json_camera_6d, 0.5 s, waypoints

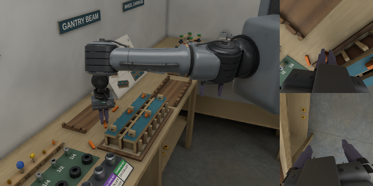R 416 5 1500, 1 89 46, 100 -1 0, 94. L -161 124 1149, 1 88 47, 97 -13 22, 11. Base. Camera 1551, -1 -89 -46
{"right": {"position": [0.416, 0.005, 1.500], "rotation": [-0.005, -0.458, 0.889, 1.000, -0.010, 0.000], "gripper": 0.094}, "left": {"position": [-0.161, 0.124, 1.149], "rotation": [-0.252, -0.448, 0.858, 0.968, -0.125, 0.219], "gripper": 0.011}, "base": [0.000, 0.000, 0.000]}

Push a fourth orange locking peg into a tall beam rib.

{"right": {"position": [0.416, 0.005, 1.500], "rotation": [-0.005, -0.458, 0.889, 1.000, -0.011, 0.000], "gripper": 0.094}, "left": {"position": [-0.097, 0.095, 1.095], "rotation": [0.324, -0.440, 0.838, 0.946, 0.146, -0.290], "gripper": 0.000}, "base": [0.000, 0.000, 0.000]}
